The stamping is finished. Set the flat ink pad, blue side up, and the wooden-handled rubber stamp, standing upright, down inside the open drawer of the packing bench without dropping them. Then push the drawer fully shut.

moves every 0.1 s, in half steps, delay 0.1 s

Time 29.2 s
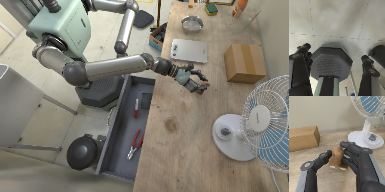C566 R569641328592525468467500406026t500480644i523516645m500524647r477518646e433604322 L460731402499600500480500402126t500576645i523426647m500426647r477426647e477633467

R424498426499530502500
R424498426499530502500
R427496425498532499500
R427498425498532499500
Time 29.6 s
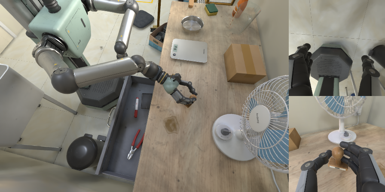C566 R553641311582525449447500415027t500479645i523516645m500524647r477517645e425604314 L460731402499600500480500402126t500576645i523426647m500426647r477426647e477633467

R429498425500530500500
R425498424500532500500
R426498426500532500500
R427498425499532502500
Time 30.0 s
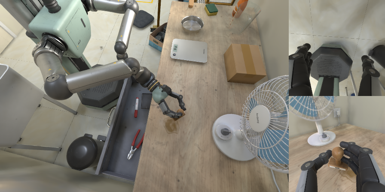C566 R537640294569524432430500429027t500479645i523516645m500524647r477517645e420606308 L460731402499600500480500402126t500576645i523426647m500426647r477426647e477633467

R429496425499530502500
R427496425500530500500
R427496425500532500500e493500497
R426494426500532500500
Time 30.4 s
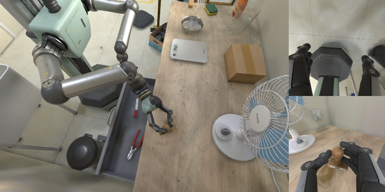C566 R521640276552524418416500446027t500479645i523516645m500524647r477517645e416608305 L460731402499600500480500402126t500576645i523426647m500426647r477426647e477633467

R433492436500528500500e496480505
R439492441500524500500e499452517
R435488440500526500500e498440523
R429486434500528500500e497452521
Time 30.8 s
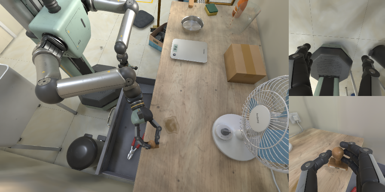C566 R506640261534524409406500465027t500479645i523516645m500524647r477517645e414603305 L460731402499600500480500402126t500576645i523426647m500426647r477426647e477633467

R425494428500526500500e487474505
R423506427500520500500e474496486
R433524436500514500500e470514475
R446548451e473528472
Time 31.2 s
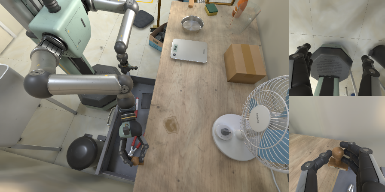C566 R490639245517524405402500482027t500479645i523516645m500524647r477517645e409596306 L460731402499600500480500402126t500576645i523426647m500426647r477426647e477632467

R465558471e482542472
R482552487500502500500t500508498i500499500m500488496e492544479
R491536496e501536487
R497514501
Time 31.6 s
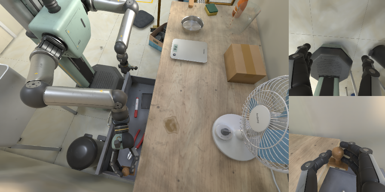C566 R481651236514525404401500486027t500479645i523516645m500524647r477517645e404604300 L460731402499600500480500402126t500576645i523426647m500426647r477426647e477633467

hold
R498496504
hold
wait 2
R500498504
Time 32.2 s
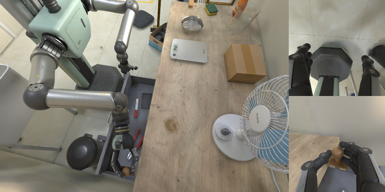C566 R481653236514525404401500486026t500479645i523515645m500523647r477517645e404606299 L460731402499600500480500402126t500576645i523426647m500426647r477426647e477633467

R502496505
R501496503
hold
hold
R488520508
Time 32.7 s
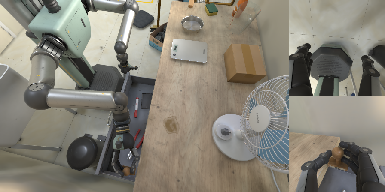C566 R482653236514525404401500486026t500479645i523515645m500523647r477517645e405606299 L460731402499600500480500402126t500576645i523426647m500426647r477426647e477633467

R478546510
R479568508
R485584509500498500500
R501590503e519560493
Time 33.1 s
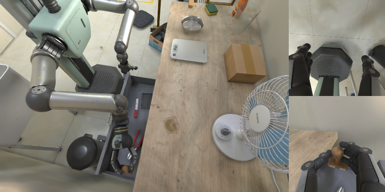C566 R479663238514525404401500486026t500479645i523515645m500523647r477517645e405609298 L460731402499600500480500402126t500576645i523426647m500426647r477426647e477633467

R518582495e522570495
R522566490e522558499
R520542494e517540501
R512518499e511522501
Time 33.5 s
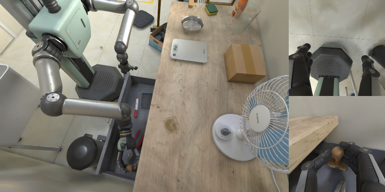C566 R481681236514525404401500486026t500479645i523515645m500523647r477517645e408622297 L460731402499600500480500402126t500576645i523426647m500426647r477426647e477633467

R503502503e506508501
Re504500500
hold
hold
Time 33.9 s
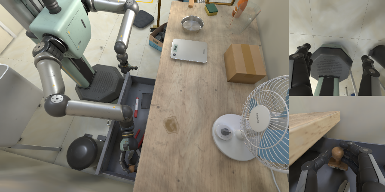C566 R483684236514525404401500485026t500479645i523515645m500523647r477517645e409624298 L460731402499600500480500402126t500576645i523426647m500426647r477426647e477633467

hold
hold
R499498502
R499504502e502512496
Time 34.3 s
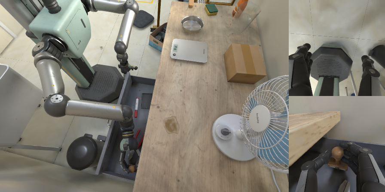C566 R483684236514525404401500485026t500479645i523515645m500523647r477517645e409624298 L460731402499600500480500402126t500576645i523426647m500426647r477426647e477633467

R497508501e499516497
R497508501e502514496
R499506502497500501500e502514501
R499506502
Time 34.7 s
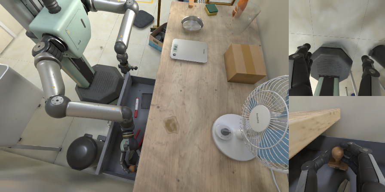C566 R483686236514525404401500485026t500479645i523515645m500523647r477517645e408627297 L460731402499600500480500402126t500576645i523426647m500426647r477426647e477633467

R498508504500500500500
R498506504
R499496502500500500500
R497496501m500489497r500500501
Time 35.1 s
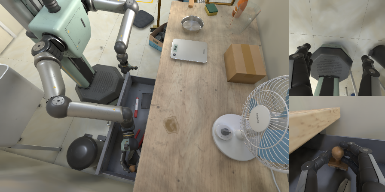C566 R483687236514524404401500485026t500479645i523515645m500523647r477517645e409628297 L460731402499600500480500402126t500576645i523426647m500426647r477426647e477633467

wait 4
Rt500507497m500490497r500499499
R498498504t500503499m500496499
Rt500499500m500501500r500501500
R499498502i500501500
Rt500499500i500502500m500501500r500502501
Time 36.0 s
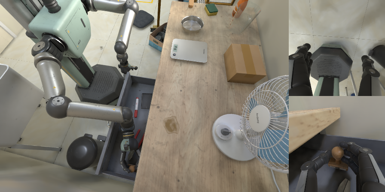C566 R483687236514524404401500485029t500478645i523515645m500525647r477518646e409628297 L460731402499600500480500402126t500576645i523426647m500426647r477426647e477633467

Rt500499500r500502500
Rt500497500i500503500m500502500r500503500
Rt500493500i500507501m500505500r500508500
Rt500491500i500511501m500508500r500511500
R497494505t500492500i500511501r500510500
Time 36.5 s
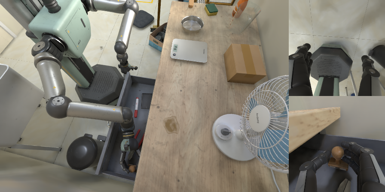C566 R483687236514525404401500485036t500474645i523520645m500528647r477523646e409628297 L460731402499600500480500402126t500576645i523426647m500426647r477426647e477633467

R495478520i500509501m500504500
R493462534m500500499
R492462532m500498499
R493474519m500498500
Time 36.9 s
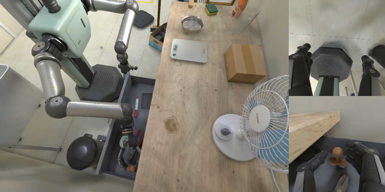C566 R482683241515525404401500485046t500468645i523530647m500532647r477531646e408627297 L460731402499600500480500402126t500576645i523426647m500426647r477426647e477633467

R502488519500498500500m500499500e522470514
R499488517e539434529
R489474506500502500500e536426532
R483472503e516454518
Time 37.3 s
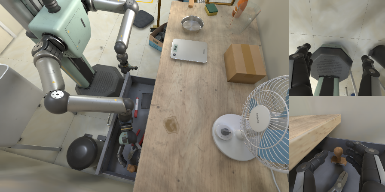C566 R482680244515525404401500484045t500468645i523531647m500531647r477531646e412620300 L460731402499600500480500402126t500576645i523426647m500426647r477426647e477632467

R488480508e507476510
R491484509e510480511
R491476509500498500500e500470509
R473454512510488502500
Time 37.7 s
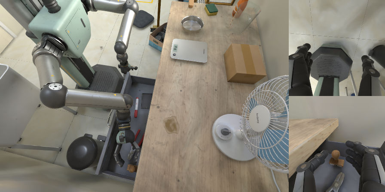C566 R479675244515525404401500485045t500468645i523531647m500531646r477531646e414611303 L460731402499600500480500402126t500576645i523426647m500426647r477426647e477633467

R455432512520476505500
R448440512523470502500
R455462512523470502500
R463474514522468504500
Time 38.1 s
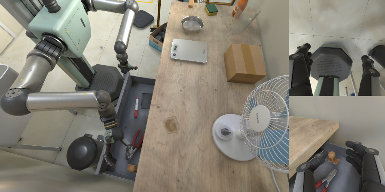C566 R471664247530538413405501468045t500468645i523531647m500531646r477531646e387605293 L459731402499600500480500402126t500576645i523426647m500426647r477426647e477632467

R464478516522466504500
R461484517521466503500
R457490518519468502500e422632511
R452494518521466503500e434596518
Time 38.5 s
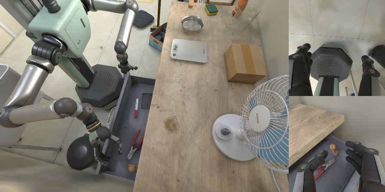C566 R463660251550552431416507445045t500468645i523531647m500531646r477531646e357632288 L460731402499600500480500402126t500576645i523426647m500426647r477426647e477633467

R438500520525456503500e432586528
R431506526530448501500e432572533
R428518528531446499500e437546533
R429530536529448498500e432524533
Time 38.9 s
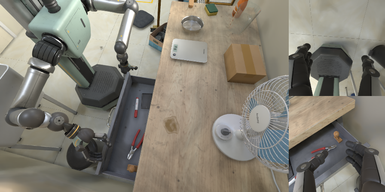C566 R450661256567563462439519423045t500468645i523531647m500531646r477531646e343651294 L460731402499600500480500402126t500576645i523426647m500426647r477426647e477633467

R432552542519468498500e420514540
R441574543507486499500e409506551
R460598534502496501500e425508549
R482608520e456522539
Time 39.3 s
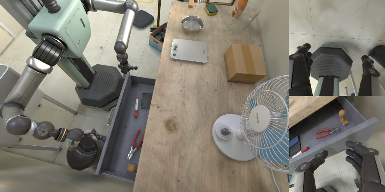C566 R437675265574566484456528415045t500468645i523531647m500531646r477531646e325656303 L460731402499600500480500402126t500576645i523426647m500426647r477426647e477633467

R506598507e484524521
R525574498e506514501
R533538495e520500485
R536512494e525492479
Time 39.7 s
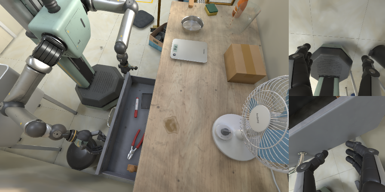C566 R439694265573566485456529415045t500468645i523531647m500531646r477531646e320659308 L460731402499600500480500402126t500576645i523426647m500426647r477426647e477633467

R536500494e528490478
R544498490499500497500e529486476
R559498485498502490500t500498500e528472473
R572498482496502485500e527458470
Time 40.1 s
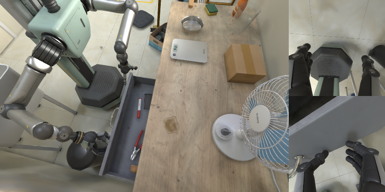C566 R448695264575565485458529414045t500468645i523531647m500531646r477531646e325657304 L460731402499600500480500402126t500576645i523426647m500426647r477426647e477633467

R582498480494502480500e536448466
R589496479495502478500e551438460
R591496478495502478500e568438458
R593496479493502477500t500498501e580438460
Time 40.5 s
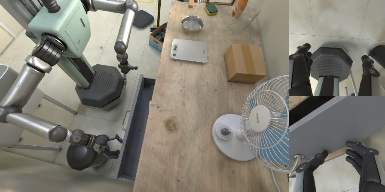C566 R466695260583553483462532414045t500468644i523531647m500531646r477531646e333647297 L460731402499600500480500402126t500576645i523426647m500426647r477426647e477633467

R592496481493502477500e591448465
R592496483495500478500e599466471
R590494482495500478500e604478479
R582494485495502482500e598490488
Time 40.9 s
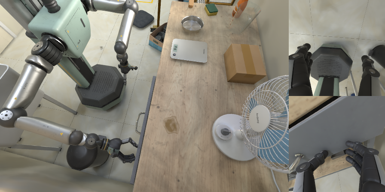C566 R486696255591538482468535412045t500468645i523531647m500531646r477531646e351636289 L460731402499600500480500402126t500576645i523426647m500426647r477426647e477633467

R564492490498502490500e575500495 Le499502497
R548492491500502496500t500497501e555502499
R534494493e541500501
R526494496
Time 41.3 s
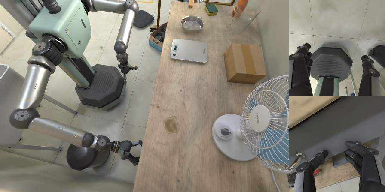C566 R499696253593532481470536412045t500468645i523531647m500531646r477531646e367635287 L460731402499600500480500402126t500576645i523426647m500426647r477426647e477633467

R521496497
R515498496t500499500
R512496497t500501499
R515496496
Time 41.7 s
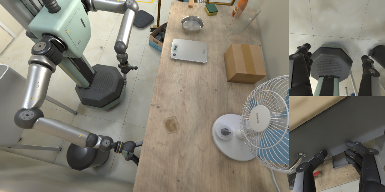C566 R503696252593531481470536412047t500466645i523531647m500531646r477531646e373635287 L460731402499600500480500402126t500576645i523426647m500426647r477426647e477632467

R515496496
Rt500502500
R511496496t500502501
hold
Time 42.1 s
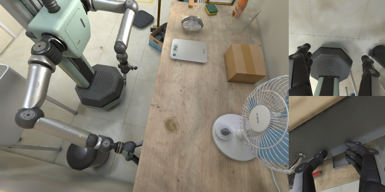C566 R504696252593531482471536412047t500466644i523531647m500531646r477531646e374635287 L460731402499600500480500402126t500576645i523426647m500426647r477426647e477633467

Rt500500501
R508496497t500503501i500498500m500498500r500498500
R494496499t500506500i500496500m500496500r500496500
R474494504t500508499i500496499m500496499
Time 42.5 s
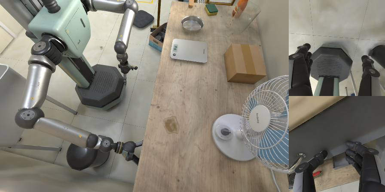C566 R504696252593531482471536411046t500467644i523530647m500530646r477530646e374635287 L460731402499600500480500402126t500576645i523426647m500426647r477426647e477633467

R444490512t500499501i500504501m500504501r500504501
R421480519t500481502i500519501m500519501r500519501
R409472520t500470501i500529500m500529500r500529500
R409470520t500473500i500525499m500525499r500525499
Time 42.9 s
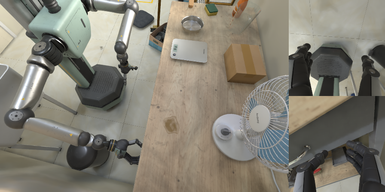C566 R491693255593531480469536412056t500463646i523537648m500538648r477537648e361635288 L460731402499600500480500402126t500576645i523426647m500426647r477426647e477632467

R416470521t500482499 L501500503
R421472519
R436476515
R453482511m500501500r500501500
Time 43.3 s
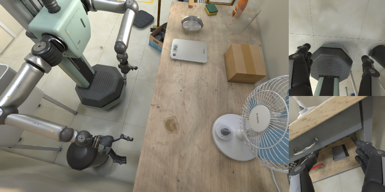C566 R473687258593531480469536412098t500442645i523557646m500557646r477557646e340635292 L460731402499600500480500402126t500576645i523426647m500426647r477426647e477633467

R477490507
R492496503
hold
hold
